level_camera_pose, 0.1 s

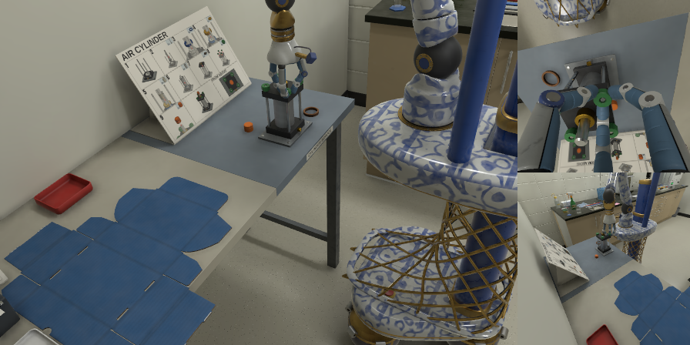R 18 598 1117, 0 100 0, -96 0 -28, 17, tips 0 -17 145, 13 7 145, -16 8 146. Base. Camera 1580, -6 61 79, 100 10 0
R505649529500600500404500472017t500500500i500500500m500500500 B500500500

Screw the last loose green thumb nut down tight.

R505649529501600499404500473013t500499500i501499500m501501500
